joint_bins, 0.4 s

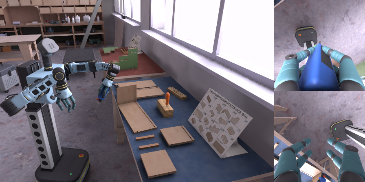R joints 137 82 -104 111 -71 114 53, 370 -376 1122, 5 3 -100, -94 34 -4, 41, tips 19 -28 131, 19 28 131, -19 28 131, -19 -28 131. L joints 99 1 -84 47 -58 104 -45, 480 -43 1055, -40 -26 -88, -6 -95 31, 15, tips 22 13 127, 19 -18 130, -19 -16 129, -19 16 130. Torso joints 661. Base. Camera 938 -1355 1735, -13 89 -43, 99 14 -1

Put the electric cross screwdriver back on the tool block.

128 128 128 128 128 128 128 94 128 128 128 128 128 128 128 128 128 128 128 128 150 127 110 117 86 126 63 1 128 128 128 128 128 128 128 128 128 128 128 128 128 128 128 128
